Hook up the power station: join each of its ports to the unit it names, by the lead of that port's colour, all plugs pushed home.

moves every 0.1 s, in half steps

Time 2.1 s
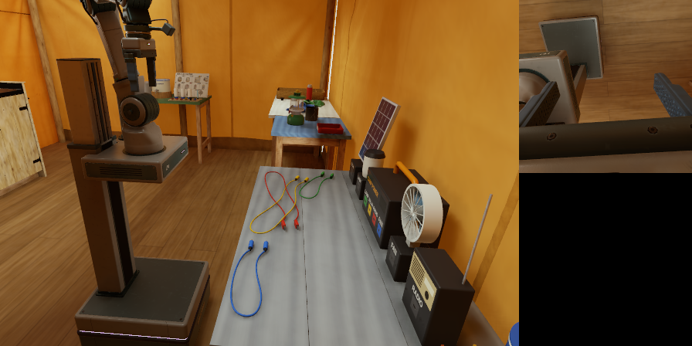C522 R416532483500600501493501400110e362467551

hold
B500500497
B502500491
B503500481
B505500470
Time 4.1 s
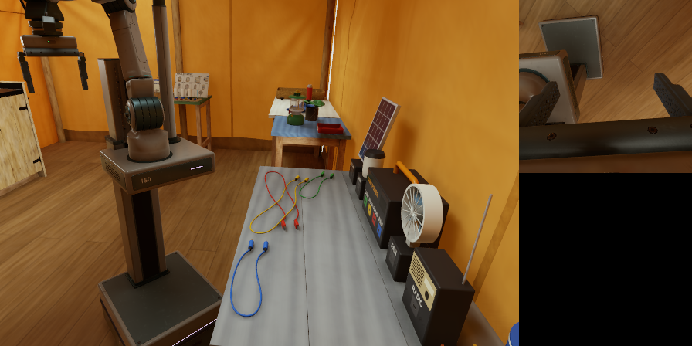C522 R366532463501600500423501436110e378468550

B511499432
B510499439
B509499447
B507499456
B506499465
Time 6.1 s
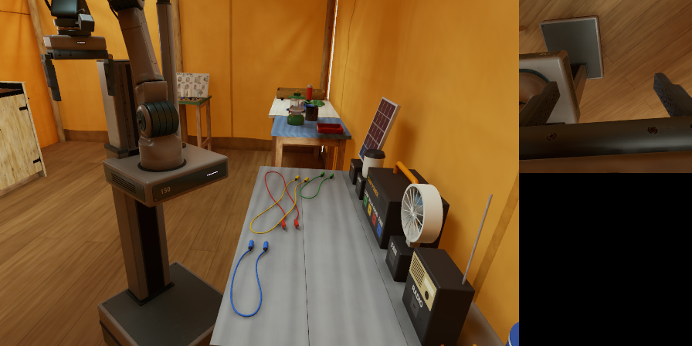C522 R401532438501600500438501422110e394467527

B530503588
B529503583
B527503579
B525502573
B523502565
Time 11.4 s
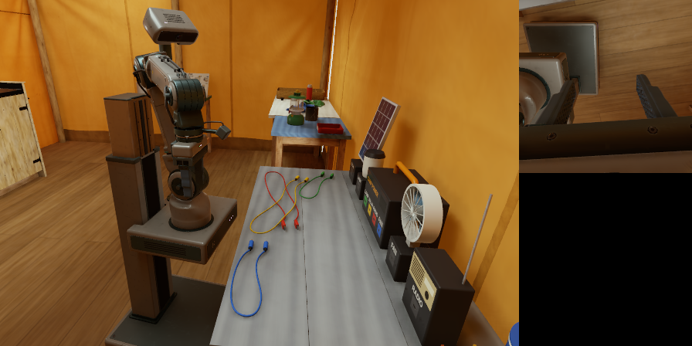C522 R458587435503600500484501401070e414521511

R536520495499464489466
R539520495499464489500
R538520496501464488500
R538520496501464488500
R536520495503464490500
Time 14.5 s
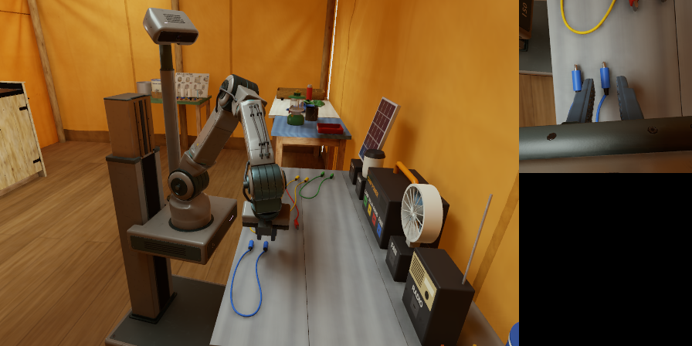C522 R504618431504588547600500491025e483535483

R499528512500498500500e498500496
R499534512e496500492
R500528507e496500489
R501524506e500502490
R500520503500500500500
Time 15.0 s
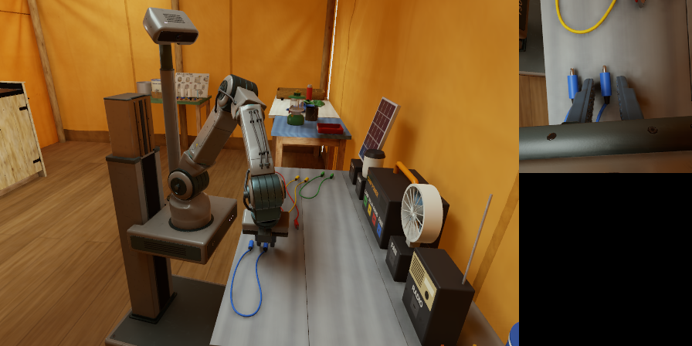C522 R504625434504588547600500492025e483535482

R500514500
hold
hold
hold
R500498500500500500475
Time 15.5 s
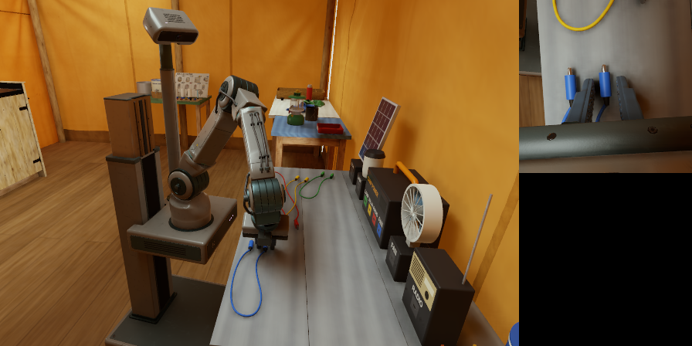C522 R504627434504588547600500492024e483535481

hold
hold
hold
R500486500500504500500
R502462501500508500500
R510444503500516500500
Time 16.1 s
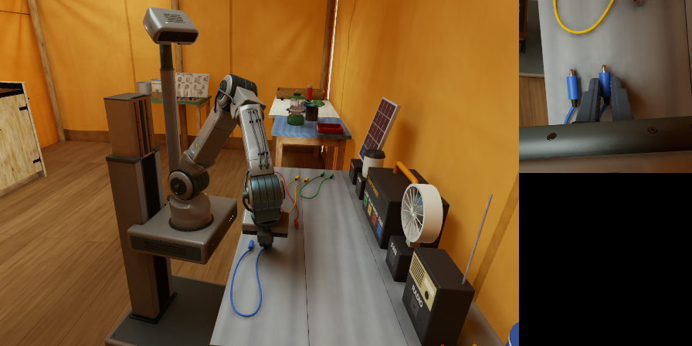C522 R504624434505588547599500489012e481534482

R526444505500526500500
R541458509503534500500
R551478512503538500500
R556494513500538500500
R557500514500538500500e507498523
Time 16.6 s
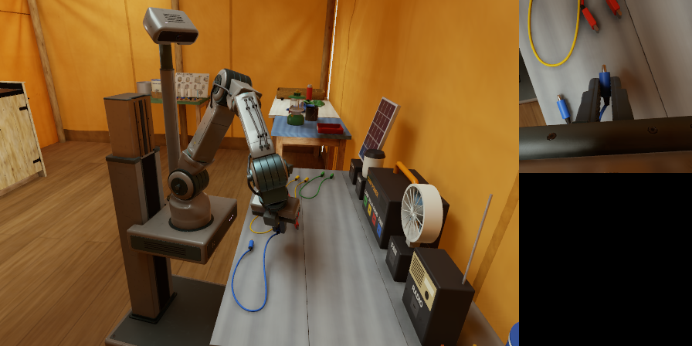C522 R515615436518588545592501461012e478531487

R557500514501538498500
R557500514501538498500
R557498511498538499500
R557498514498538499500
R557500514500538500500
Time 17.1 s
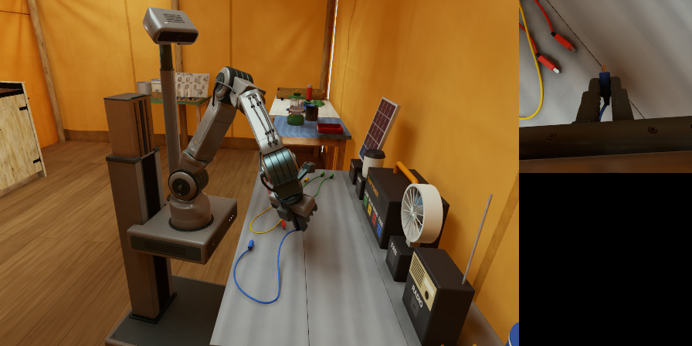C522 R530615439533587536574500433012e479530492

R556500513501538498500
R557498511501538498500
R557498511498538499500e505498529
R557498511498536499500e507500530
R556498513500536500500e507500528
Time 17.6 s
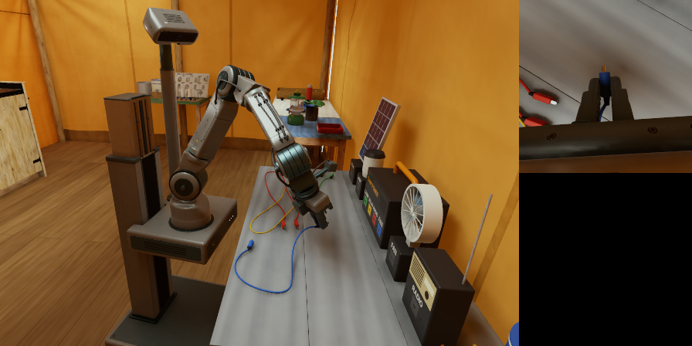C522 R544615442543587523547500412012e480529499

R554498511501538498500e507500528
R554500511500538497500
R554500511498538499500
R556498510500538500500
R557502508500538500500
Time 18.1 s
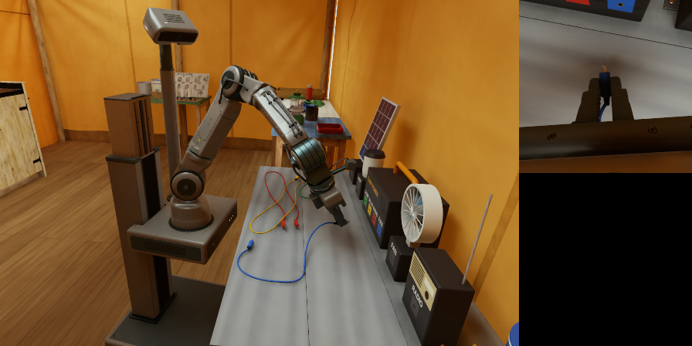C522 R557614445549587510519500402012e483530506

R559510505498536499500
R557518501498530499500
R550524498498524499500
R535522497501516498500
hold
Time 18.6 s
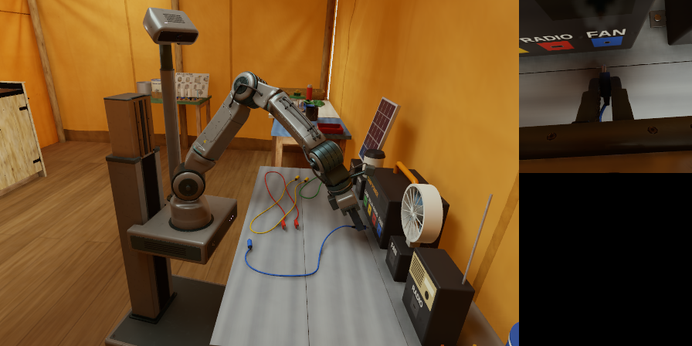C522 R572619446550587495491500400012e491535511

hold
hold
hold
R510500497499500502500
R518500493e522516504
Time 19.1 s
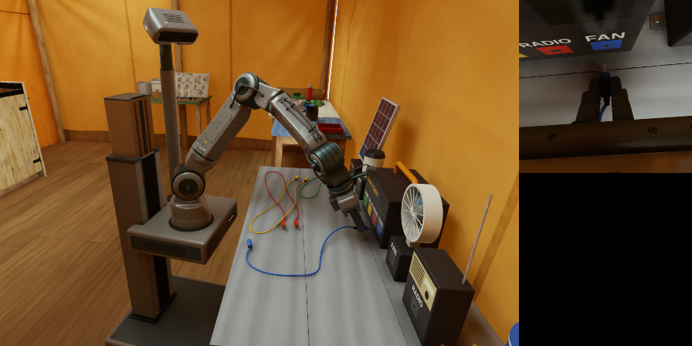C522 R572619445550586495490501401012e492536511

R522502491500500503500
R518500493500500503500
R515498494
R514498498
R514500498
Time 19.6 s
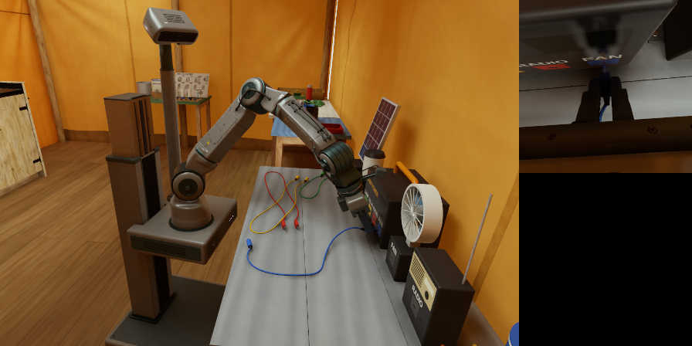C522 R577619444548587495490500401012e497540511

R514500498
R518500499500500497500
R527500498499500494500
R530502497498500493500
R532502497498500493500
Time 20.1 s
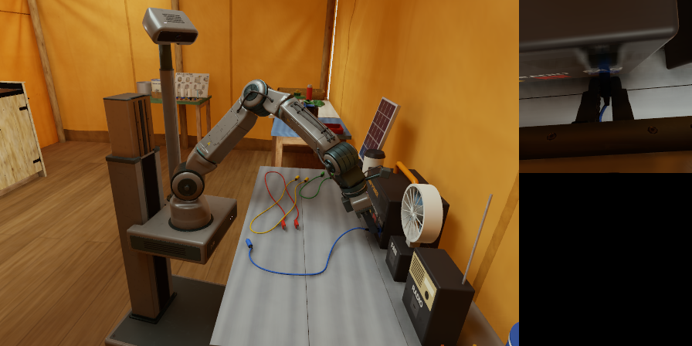C522 R580619443549587495490500401012e499541510

R530502497
R528502496
R517502498498502496500
R507502500498502499500
R504502501
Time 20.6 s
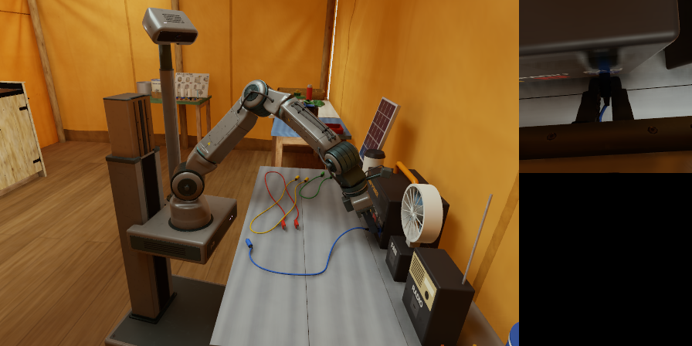C522 R580619443548588495490500401012e499541511

R506502499
hold
hold
R504502501500500500513
R502500501
hold
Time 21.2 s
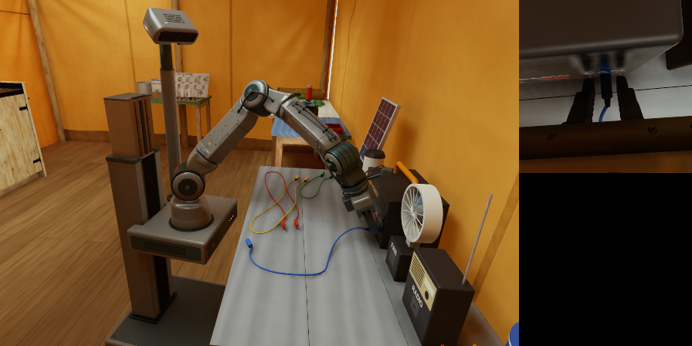C522 R580619444548588495490500401025e499541511

R496494499
R486476502
R472454504501496498500
R453448502501486498500e457468497
R443460499500474500500
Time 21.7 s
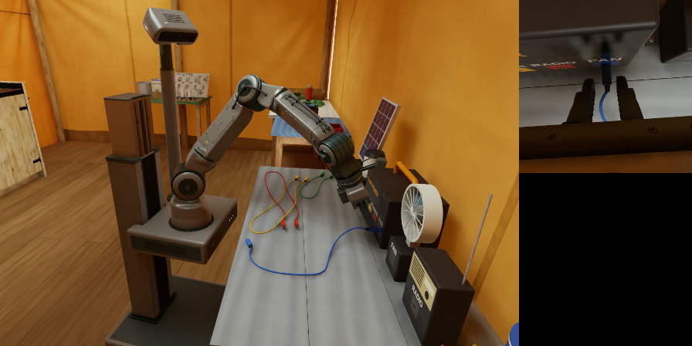C522 R576613444549587496492500400025e493536511

R444480497500464500500
R445492496500460500500
R446500494500460500500
R448502495502462501500
R448502495502462501500
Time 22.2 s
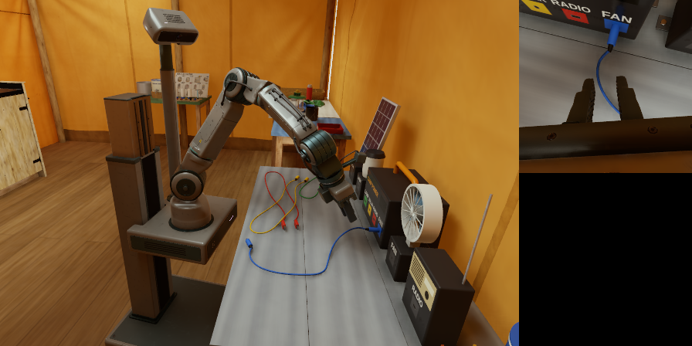C522 R560609443547587513527500404025e484531503

R449502494500460500500
R448502495500460500500
R448502495502462501500e497500478
R448502495502462501500e500502480
R446502494500462500500
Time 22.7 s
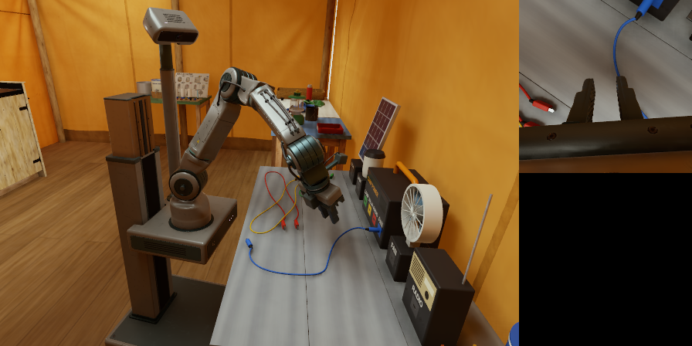C522 R548609442541587527555500417025e482531497

R446502494500460500500
R446500494502460501500
R446502494502462501500
R445502493500462500500
R445502493500460500500
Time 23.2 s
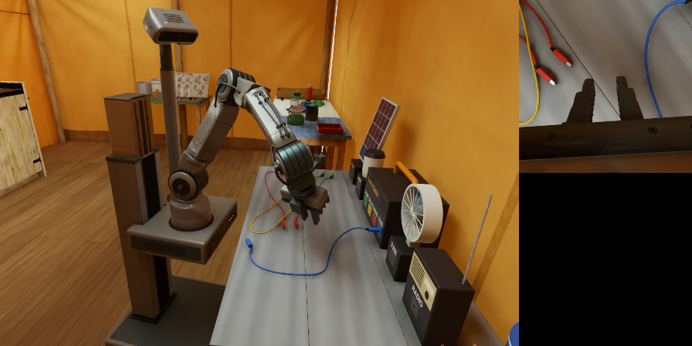C522 R535610440529587539580500440025e480531491

R445500493500460500500
R446502494502462501500
R446502494502462501500e504506488
R446502491500462500500
R444502490500460500500
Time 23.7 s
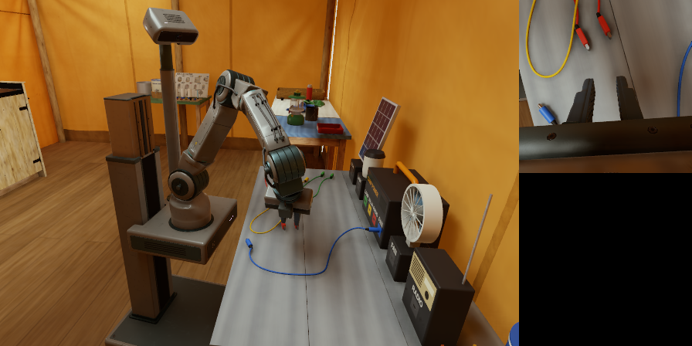C522 R519610438513587548597500475025e480532487

R443500492500460500500
R446502491500462503500
R446502491500462503500
R444504490500462500500e481494485
R444514490500462500500e469492481
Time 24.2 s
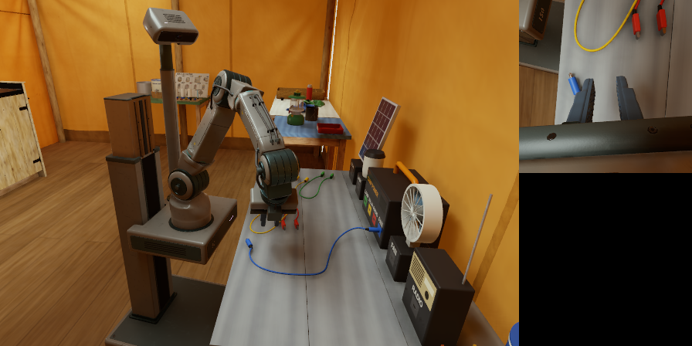C522 R505611436495587549600500510025e477531484

R446524491500464500500e455490470
R456534492500468500500e446492461
R465534493500476500500e448494460
R480524497500486500500e467498474
R493510500
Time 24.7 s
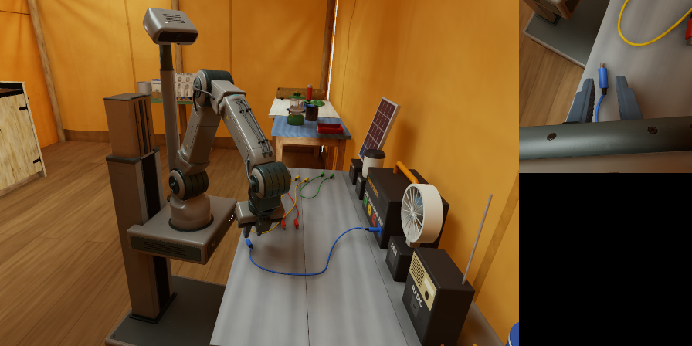C522 R495618434483587547594500533025e466530476

hold
hold
R498514506498500499500
R494528511
R493534512498500499500
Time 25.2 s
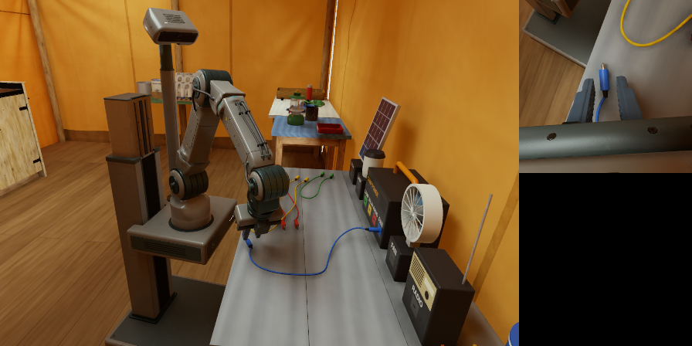C522 R494621435483587546594500534025e466530476

R495530506
R498524503e496502492
R499520502e496502489
R499512502
hold
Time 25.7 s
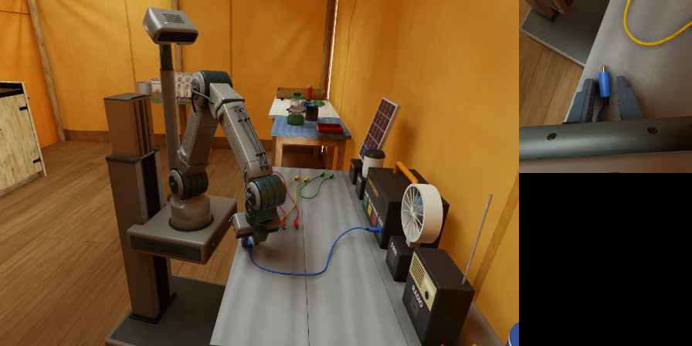C522 R493627436483587545594500534025e466530474

hold
hold
R500500500500500500475
hold
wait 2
R500496500
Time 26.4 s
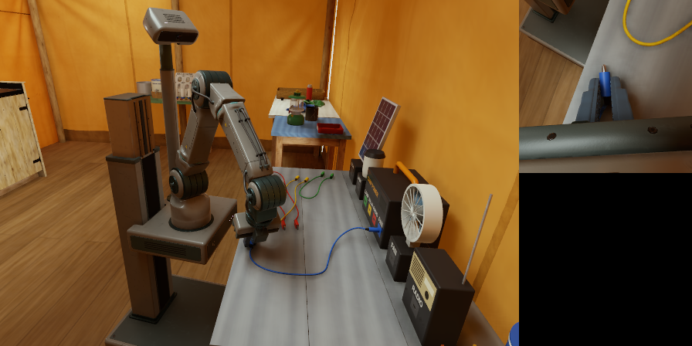C522 R493627436483588545594500534012e466530474

R500474500500504500500
R503448500498510499500
R512432497498520499500
R525434494500530500500
R537454491502536501500
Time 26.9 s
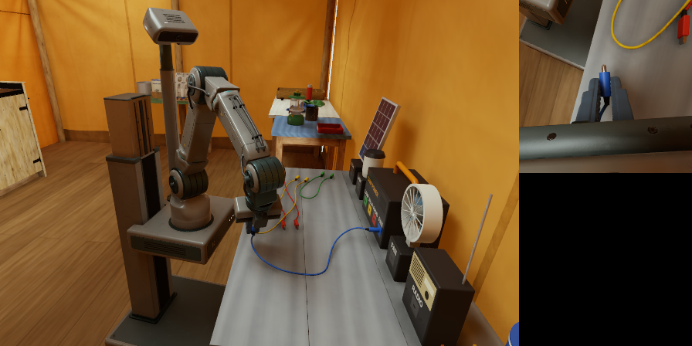C522 R495617436489588546597500525012e462528478

R547476488502538501500
R553492487502538501500
R553500487500538500500
R553502487500540500500
R554500486501540498500
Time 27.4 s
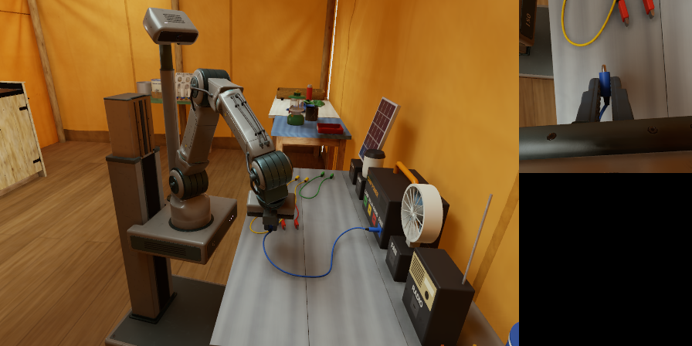C522 R508612433506588548599501487012e465529476

R554500486500540497500
R552500485498538499500
R552498485500538500500
R552498485500540500500
R552500485500540500500
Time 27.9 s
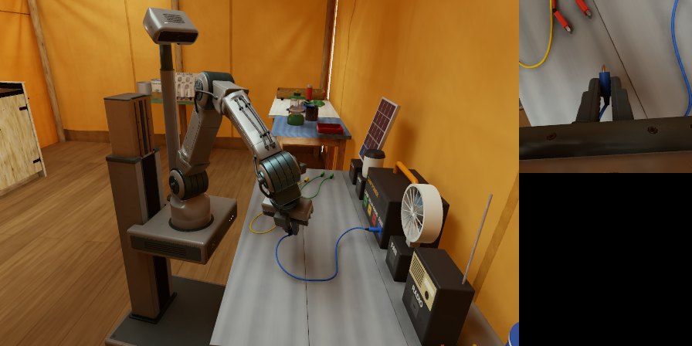C522 R522612429522587543589500454012e468531474

R552498485500540500500
R553500483500538500500
R551500483498538499500
R551500483498540499500
R551498483501540498500
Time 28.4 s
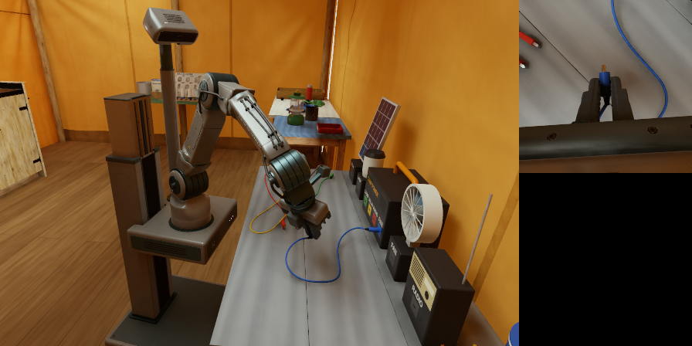C522 R534612425535587534570500429012e471532475

R552498485501538498500
R551500483500538500500
R549498482498540499500
R550500480498540499500
R550500480500540500500e525506514
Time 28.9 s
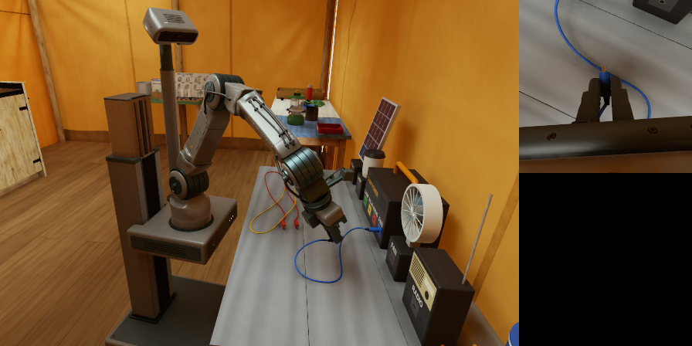C522 R547611420545587520541500409012e474533477

R551500483500538500500
R551500483500538500500
R549502482498538499500
R553514483498538499500
R557526485498534499500
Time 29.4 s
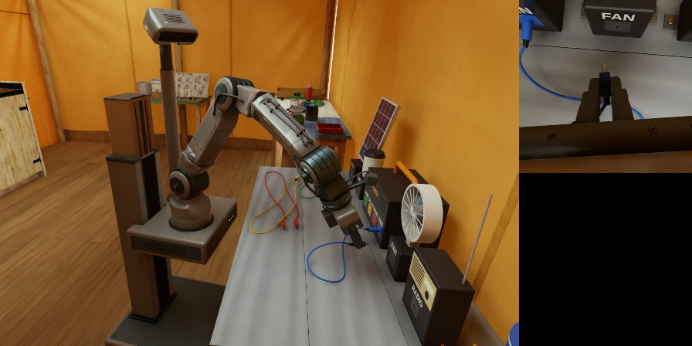C522 R562612415549587502504500400012e482535480

R550534488500526500500
R539536492500518500500
R521522496
hold
hold
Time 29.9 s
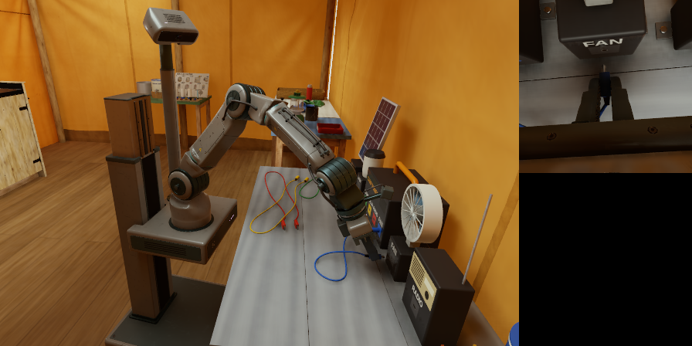C522 R570619414549587495490500401012e488539480

hold
hold
R510500497501502498500
R522498494
R522500494
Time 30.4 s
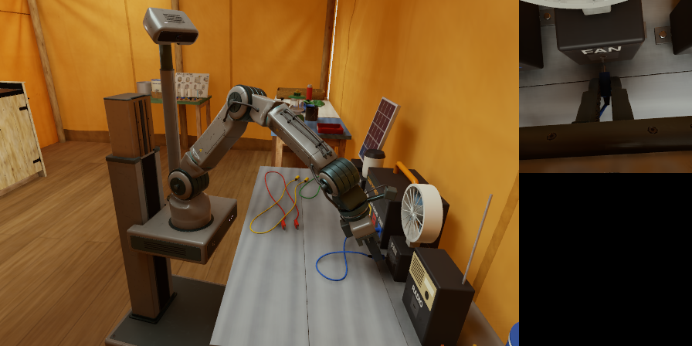C522 R573619413550587495489501401012e489540479

R515498497
R512498497
R516500499
R518502499500500497500
R524500498499500494500
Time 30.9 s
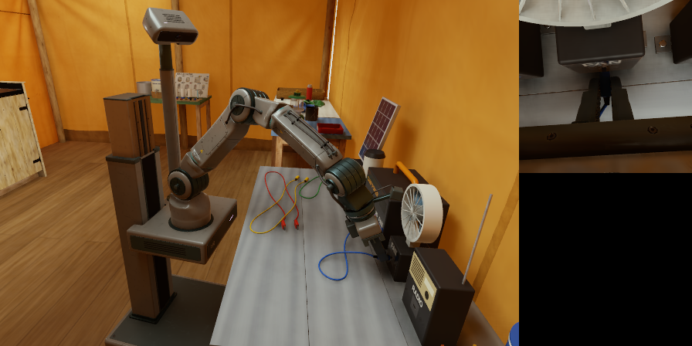C522 R575619412550587495489501401012e491542478

R531502496498500493500
R534502496498502493500
R528502496
R525502497
R514500498498500496500
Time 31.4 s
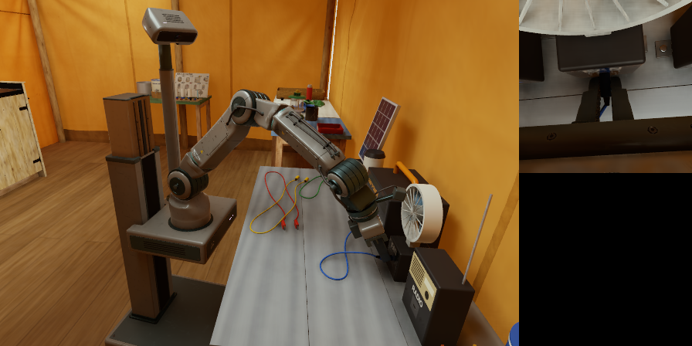C522 R577619412550587495489501401012e493544478

R504500501498500499500
R502500501
hold
R503500500
hold
R503500500500500500513
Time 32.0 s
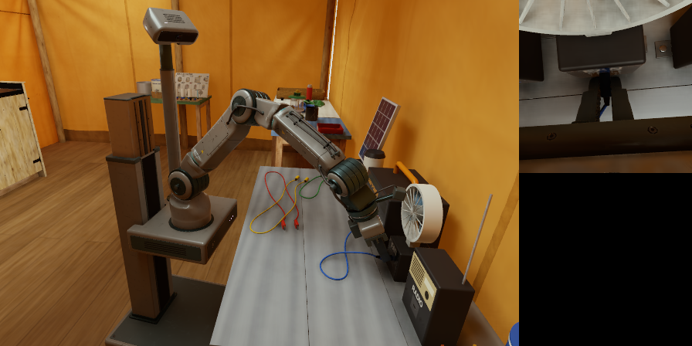C522 R577619412550587495489500401012e492543478

hold
hold
hold
hold
hold
R497496500
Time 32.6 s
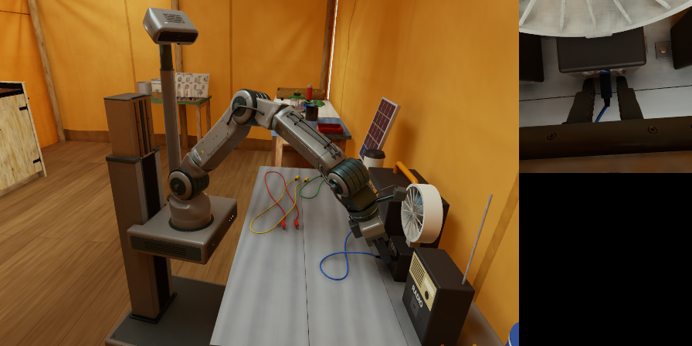C522 R577619412550587495489500401025e492543478

R486474502
R474454511
R470448543498492499500
R478462579498484499500
R488478604497478500500e463460552
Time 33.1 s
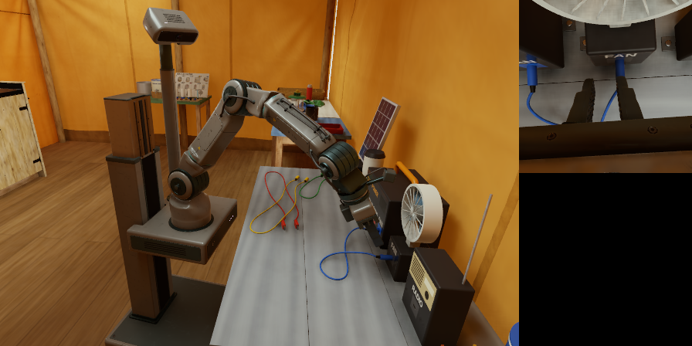C522 R572610420551586497494499400025e485536484

R497494616499474502500e468468551
R502502620499474502500e469472547
R500502618497474500500
R499500620497474500500
R499502620498474499500
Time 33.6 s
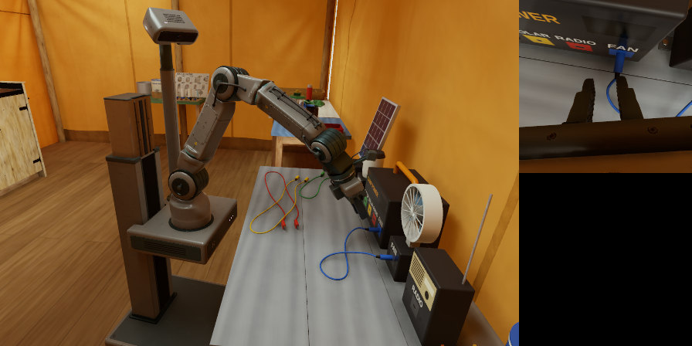C522 R571609451550586506517497401025e476528496

R500502618498474499500
R500502618497474500500
R499500620497474500500
R499500620498474499500
R500500618498474499500
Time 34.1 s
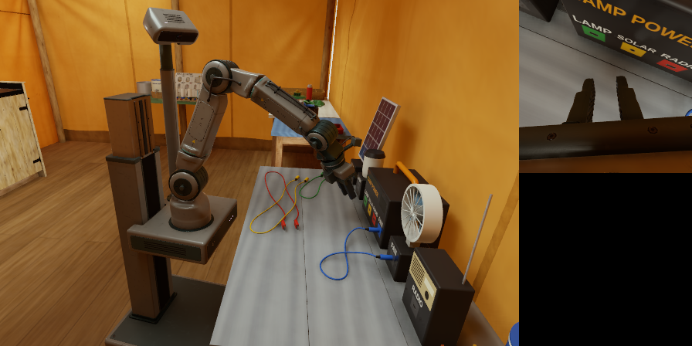C522 R571610481548586515539495408025e469524503

R500502618498472499500
R499502620500472500500
R499502620500474500500
R499502620498474499500
R499502620498474499500
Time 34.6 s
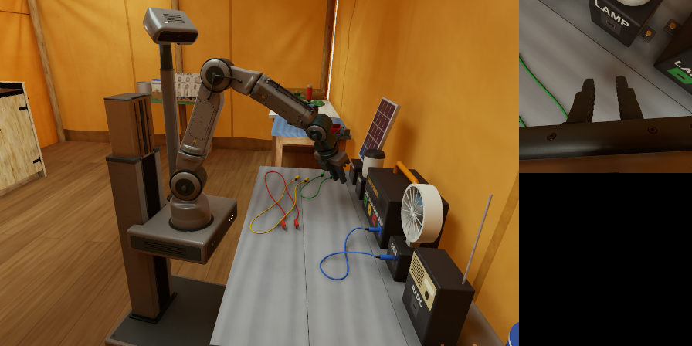C522 R571610512544586525560493420025e466523508

R498500617498474499500
R498500617500474497500
R497502619500474497500
R497504619500474497500
R499512613498472499500e524510528
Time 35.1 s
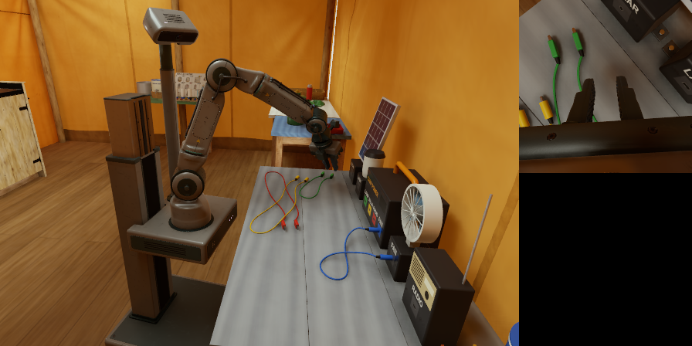C522 R570611543539586534576491436025e469524514

R498524602498470499500e531514529
R496534575500472500500
R498538546501478498500
R498526519501488498500
hold
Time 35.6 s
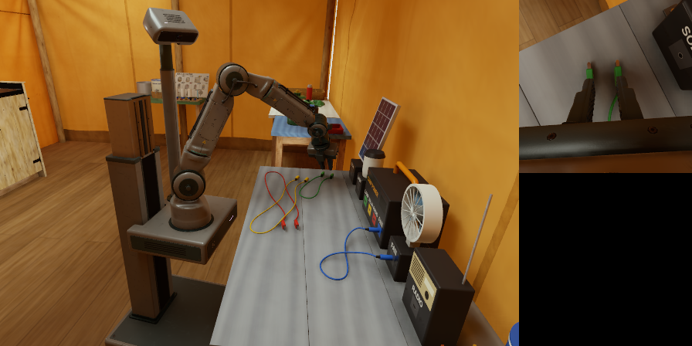C522 R570618560532586540588489453025e476527518

hold
hold
hold
hold
R501506506499498502495
R503514512498496503500
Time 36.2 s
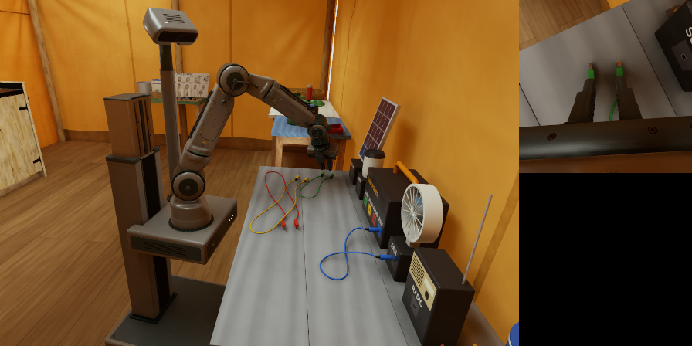C522 R570619561531586540588490454020e476527518

R505520514498498503500
R503520510
R501516506
R500514503
R496506502
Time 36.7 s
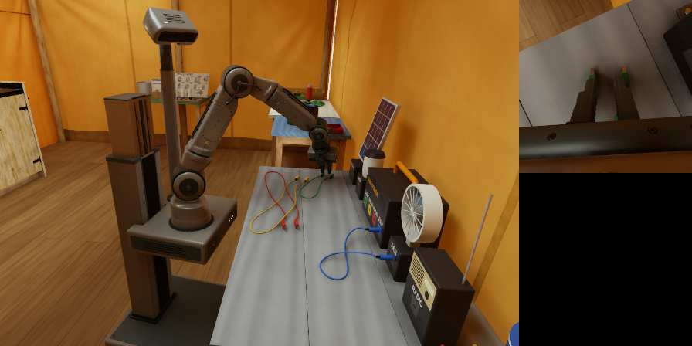C522 R570623563530587540589490455020e479529519

R490504503
R484504508504500508500
R480506510508500519500
R481512508514500528500
R484514508516498532500
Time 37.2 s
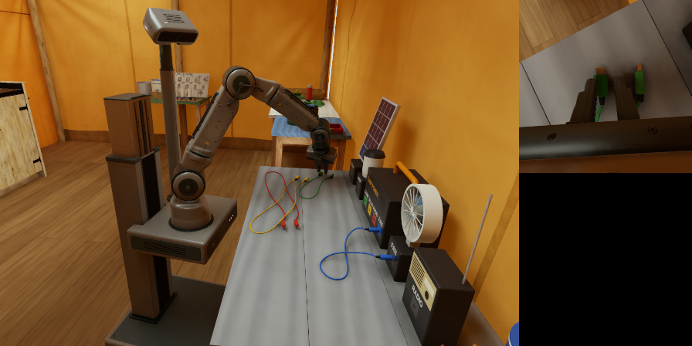C522 R566624565518587546589506455020e481530518

R485512506516496532500
R487508507514494531500
R487502507510494520500
R487502507504494508500
hold
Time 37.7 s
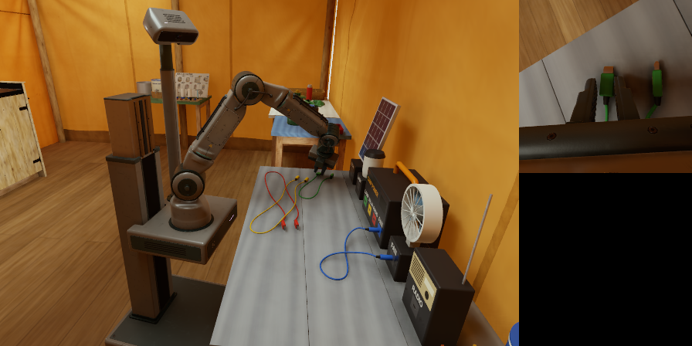C522 R563625566500585553588525460020e488534517

R493500502
R499504502498500493500
R499506502495500486500
R498504499496500489500
R498502499
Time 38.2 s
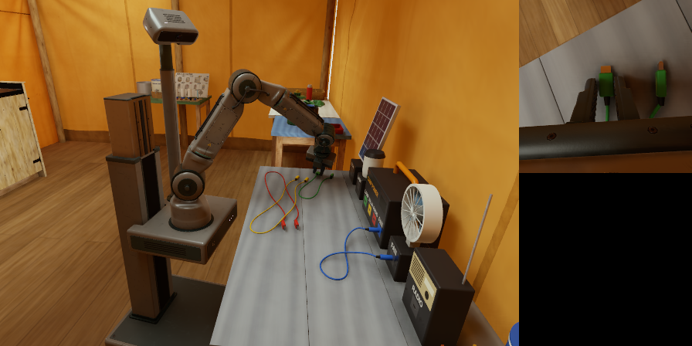C522 R562626567506586551590518460020e486532517

hold
hold
R500500500493500490497
R500502500489502479496
R499504502488502476500
